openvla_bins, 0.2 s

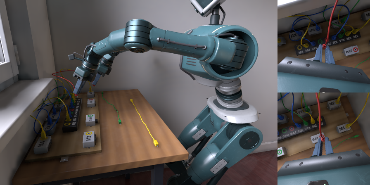R -240 -59 1017, -51 76 39, -6 -49 87, 11. L -284 -7 860, -48 83 28, 25 -18 95, 11. Base. Camera 1155, 0 -95 -30

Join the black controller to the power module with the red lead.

122 139 131 111 143 148 0 115 137 140 141 113 139 0 128 128 128
